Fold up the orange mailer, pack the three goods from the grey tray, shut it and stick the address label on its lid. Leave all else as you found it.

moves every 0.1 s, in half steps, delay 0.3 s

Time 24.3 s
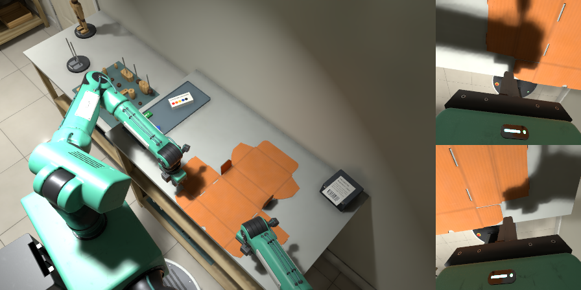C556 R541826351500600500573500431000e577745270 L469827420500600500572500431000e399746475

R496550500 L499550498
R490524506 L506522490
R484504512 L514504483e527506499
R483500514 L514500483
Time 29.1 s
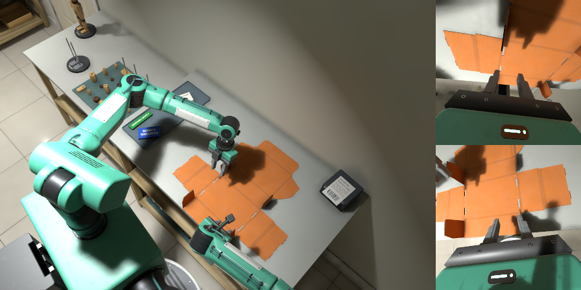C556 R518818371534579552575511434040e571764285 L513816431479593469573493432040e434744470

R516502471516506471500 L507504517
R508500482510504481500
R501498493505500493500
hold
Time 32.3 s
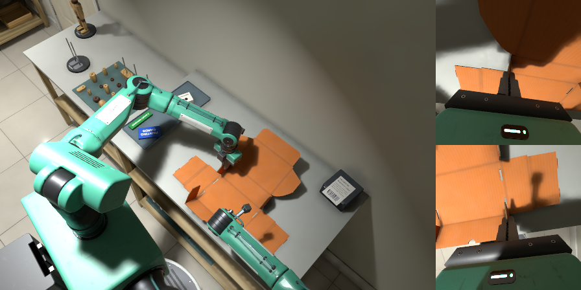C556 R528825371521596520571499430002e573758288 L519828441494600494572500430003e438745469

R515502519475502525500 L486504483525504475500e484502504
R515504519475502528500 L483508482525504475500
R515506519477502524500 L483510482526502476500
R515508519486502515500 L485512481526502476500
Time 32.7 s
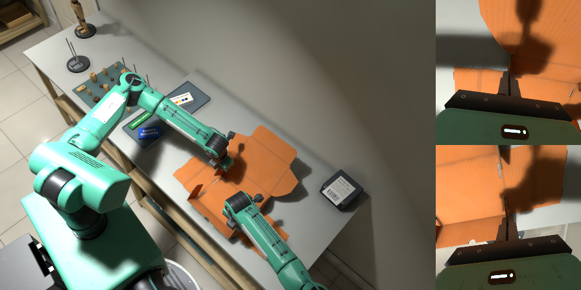C556 R531825374501600500572499430002e574755293 L516827439514598515572500431002e431743472

R515510519 L486514483526502476500
R516516521 L486516483526502476500
R516520521 L487518485526502476500e500538488
R515524519502504499500 L489520485526504476500e502538487
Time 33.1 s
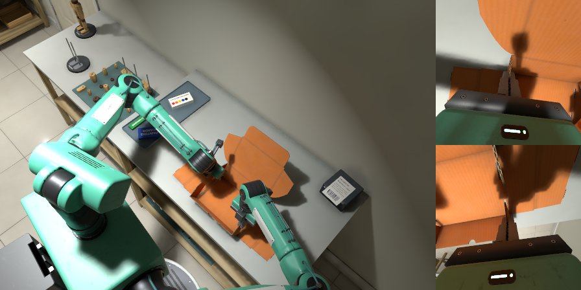C556 R534826377486598484572500430002e572755299 L514827436533588535572500430003e428746472

R512524516499502503500 L490520487526504476500e503542485
R507520512498502501500 L491522489526502476500e506544483
L492520491524502477500e508540482
L496518493514502485500
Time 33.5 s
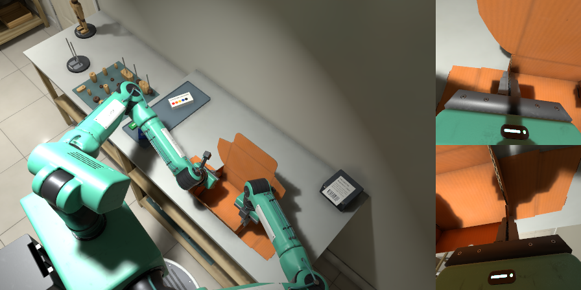C556 R537829381484597484572500430003e571756302 L511829434549570551572500430003e427753470

R498508501
hold
R498508501501502497521 L498516497
hold
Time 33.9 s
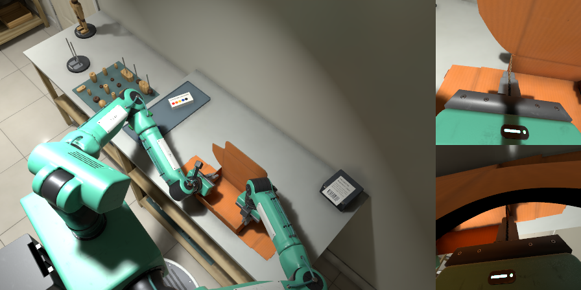C556 R538830382483597483572500431002e571757304 L510830433557557559572500430002e428760467

hold
R502498499502502499500
R501492497
R504456495e510476497
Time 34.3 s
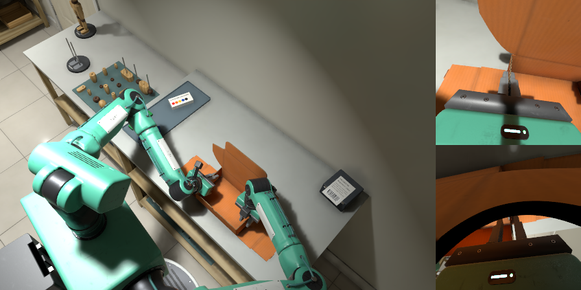C556 R538832382484597483572500430023e570758304 L510830432558557558571499430002e427760467

R511420491502500499476e519454489
R537426472504500495500
R564460450508500491500
R581492436512500489500
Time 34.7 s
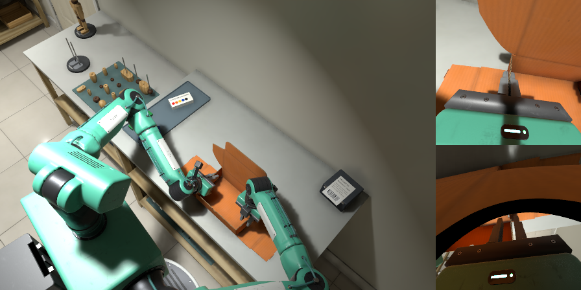C556 R539826381484597484571500430023e571756303 L510830432558557558571499430002e427760467

R585508434514500488500
R586516433512500489500
R585520434512500489500e503484411
R573538438510500490500e496496424
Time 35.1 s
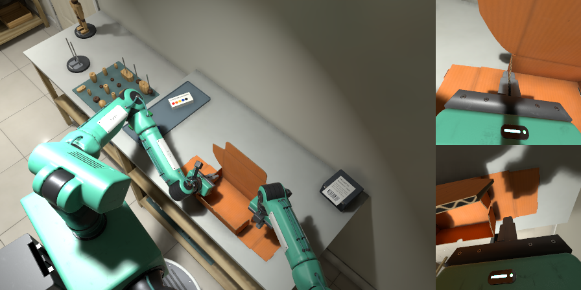C556 R552819371491599491571500430000e576748290 L510830432558557558571499430002e427760467

R558554449507500492500e492510445
R533542470
R512516489
hold
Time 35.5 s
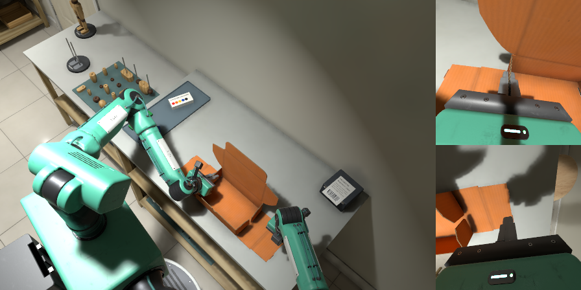C556 R569825358498600499571500430000e576746271 L510830432558557558571499429002e427760467

hold
hold
hold
R498498501
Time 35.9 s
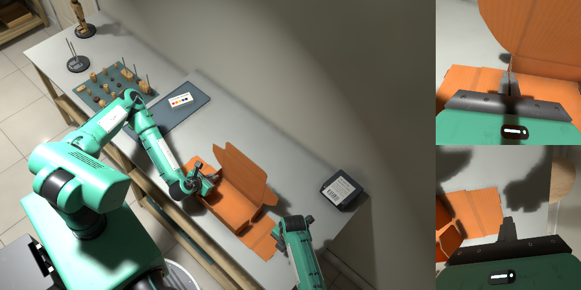C556 R572829355500600500571500430000e575748267 L510830432558557558571499429002e427760467

hold
R498498501
hold
R498500501
hold
R499514498
R500540496
R500556496500502500500
R499552498
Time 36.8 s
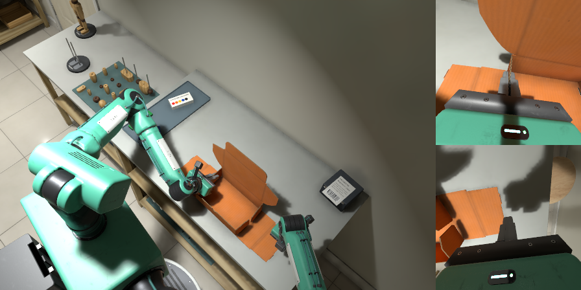C556 R571829356500600500571500430000e575748267 L510830432558557558571499429002e427760467

R493534504
R485514513
R483502514
R486500512
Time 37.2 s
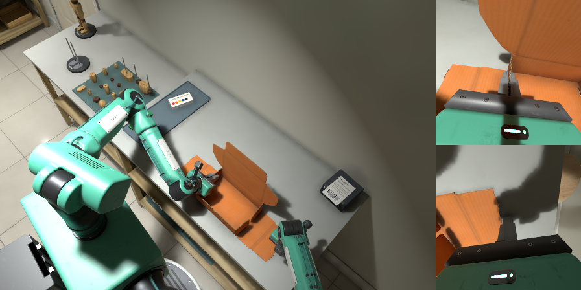C556 R572840355499600499570500429000e574753268 L510830432558557558571499429002e427760467

R489488509
R487472510e505488504
R482452517e508478507
R473440525
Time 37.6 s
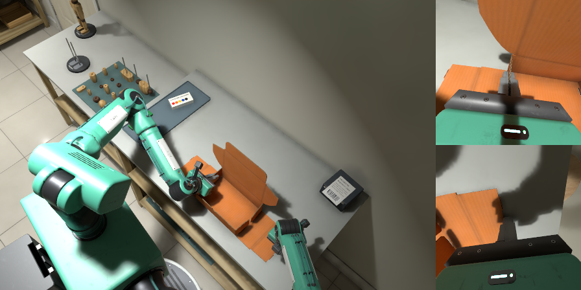C556 R570840356500600499570499429000e574754270 L510830432558557558571500429002e427760467

R464440534
R454448544
R473476525508498507500
R514512483518498515500
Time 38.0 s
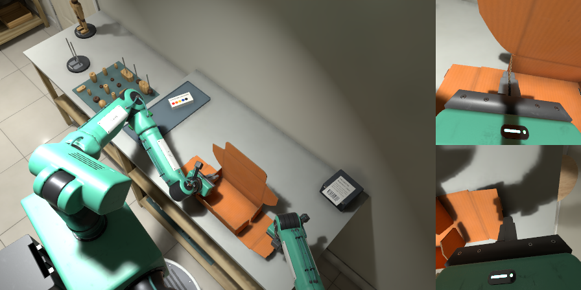C556 R568831359501600499570498429000e575750271 L510830432558557559571500430002e427760467

R542548456524500523500
R536572459527500528500
R514566483527500528500
R491540508527500528500e486524476
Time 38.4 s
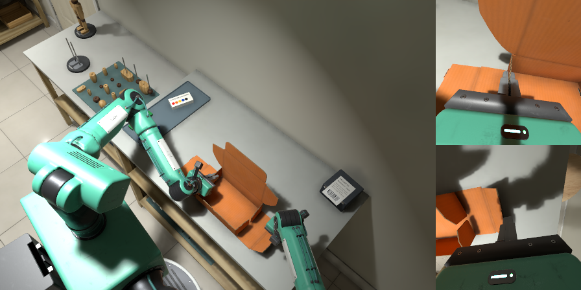C556 R567828359494600506570508429000e576749269 L510830432558557558571499430002e428760467

R474500526529500527500
R468466532528500526500
R463448537528502521500
R458444547527506515500
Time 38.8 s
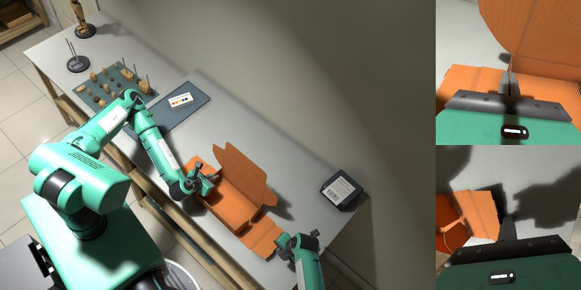C556 R569839358474593525566536434000e572755258 L510830432558557558571499430002e427760467

R463448548526510506520
R471454542524514498500
R476460539522516494540
R475470542521516493500
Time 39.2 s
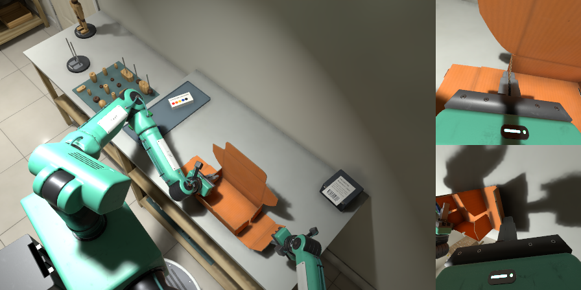C556 R562829366463582544558557441000e570756254 L510830432558557558571500430002e427760467

R474478547522518490525
R468484553521520488500e499512514
R464484555521520488511
R461484557522520490500
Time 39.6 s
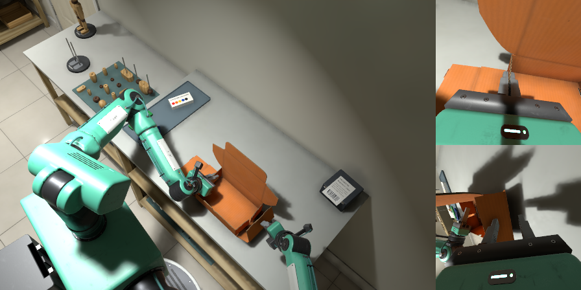C556 R557821374473575560555563445054e569757251 L510830432558557558571500430002e427760467

R465490552522520490500
R473500545521522488500
R480510539519522485500
R481514536515522482500
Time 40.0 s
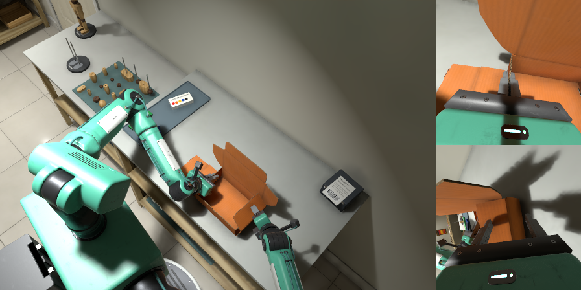C556 R550818385487566574552568448075e568761254 L510830432558557558571500430002e428760467

R485512527504518479491
R493512513492510477500
R500514504479502475488
R497516504474498474500
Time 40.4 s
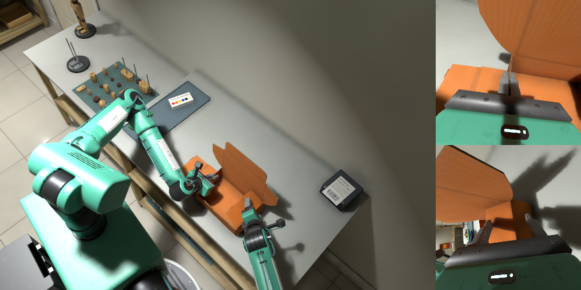C556 R545820393505558582551569448075e559778257 L510830432558557558571500430002e427760467

R496518505473498472497
R495522503473500472500e508502555
R495526503471500473493e506502556
R498530501471498473500
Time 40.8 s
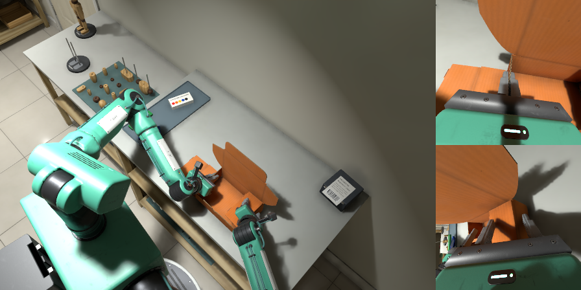C556 R545822394518566573561550439061e557783263 L510830432558557559571500430002e428760467

R498534501472498475490
R503532498472498475489
R503530496472498475490
R508526491472498475488
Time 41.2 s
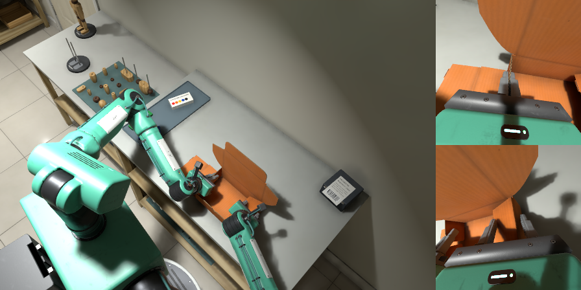C556 R545827394534574558568523431048e558784274 L510830432558557559572500430002e428760467

R511518487474498478473e505494538
R511508487475500480500
R508504491481500483500
R508502491
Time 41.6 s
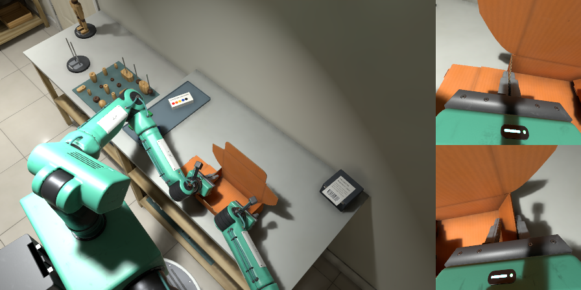C556 R547831392548576544570496429030e557785283 L510830432558557559572500430002e428760467

R508502491
R509502492
R511502491495502496504
R515504487
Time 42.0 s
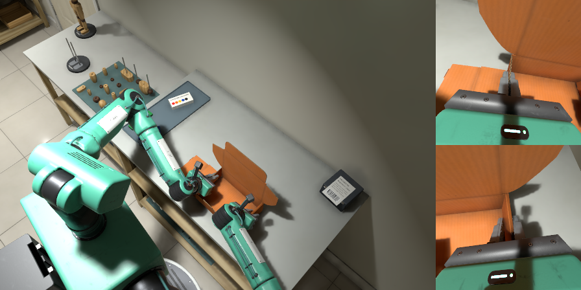C556 R548832390553576538571485431020e558784287 L510830432558557558571499430002e428760467

R515512487
R513524490
R509536492
R506540494
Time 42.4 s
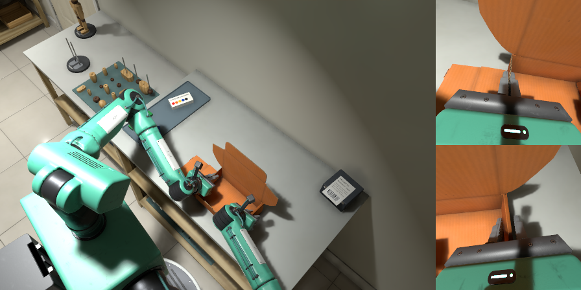C556 R549832390554575538571485431025e559784286 L510830432558557558571499430002e428760467

R504540495
hold
R507530496
hold
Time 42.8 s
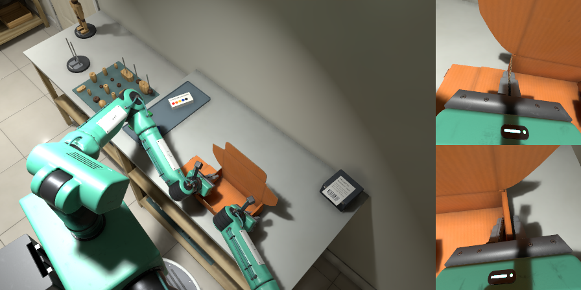C556 R549835389554576536570484431023e557785286 L510830432558557558571499430002e428760467

hold
R506518499503500494505e498502501 L498516501505500497524
R505510502e499500503 L494510497
R504508503 L479482482
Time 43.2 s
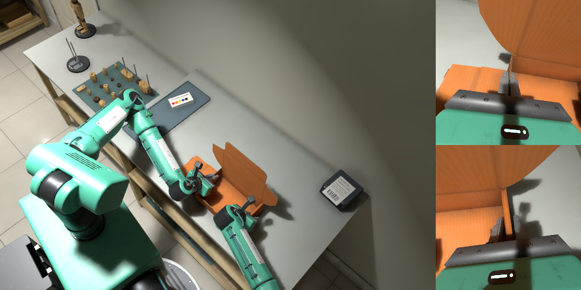C556 R549836389553578535570484431023e557785286 L510830432558557558571499430002e428760467

L458450466503500498500e491494505
L457434473497500506500e486472515
L462440489486500517500e476454523
L465454508479498523500
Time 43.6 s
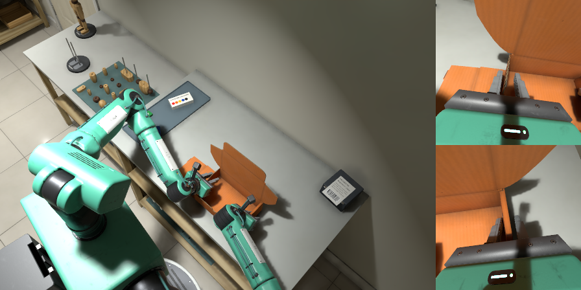C556 R549835390553577535570484431028e558785287 L507828429558557558571500429026e427760467

L463468521475498525500
L462484531475500525500
L461500536475500525500
L460508539474500526500e440454515
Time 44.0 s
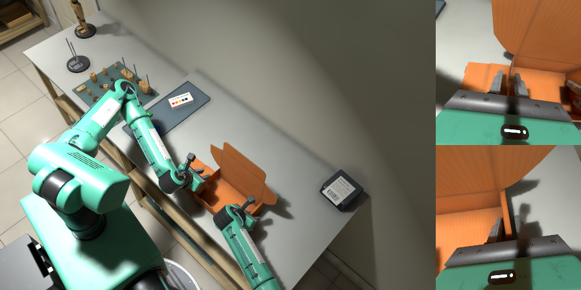C556 R549835390553577536570484431028e558784286 L499816428550570551571500430026e421752472

L460512539474500526474e445456513
L463512539474500526500e452460509
L463514539475500525500
L463512539475500525500
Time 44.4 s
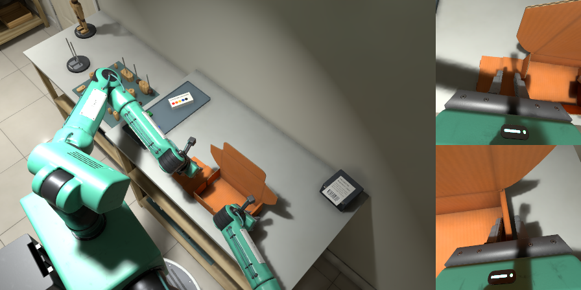C556 R549835390553577536570484431028e558784286 L491816436535586536571501429026e408742476

L460514539474500526500
L462516538474498526500
L462522535475498525500
L462538535480500521500
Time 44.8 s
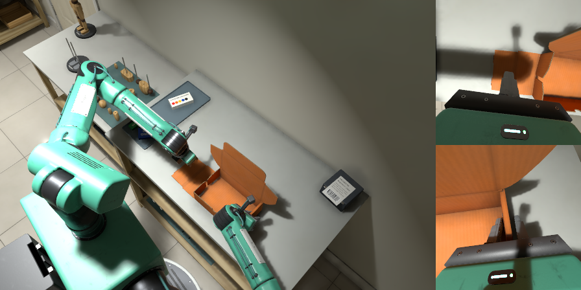C556 R549835390553577536570484431028e558784286 L483819444518597519570501429000e398735477

L466548533486500512500e492506498
L476536523492500507500
hold
L499502498
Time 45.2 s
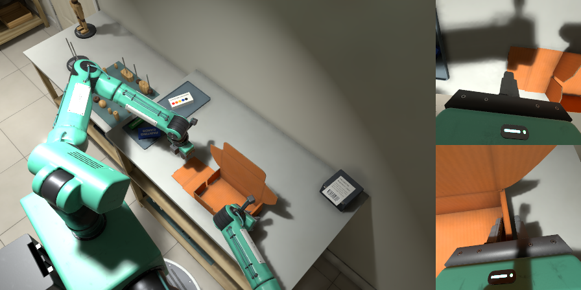C556 R549835390553577536570484431028e558784286 L475826452502600502571500429000e393734477

hold
hold
hold
hold
